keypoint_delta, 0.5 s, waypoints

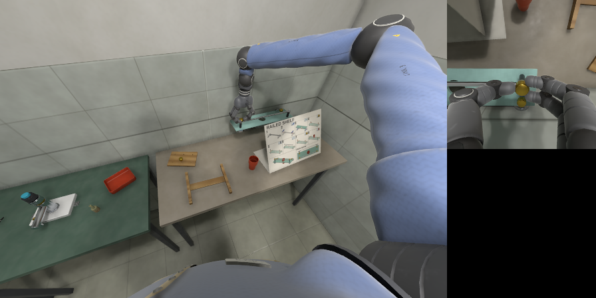R 111 570 763, 0 100 1, -96 0 -28, 15, tips 0 -22 159, 15 15 159, -15 17 160. Base. Camera 781, 0 74 68, 100 0 0

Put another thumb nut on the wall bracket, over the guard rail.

R500501500505500497495500501t500499500i500502500m500501500 B500500500
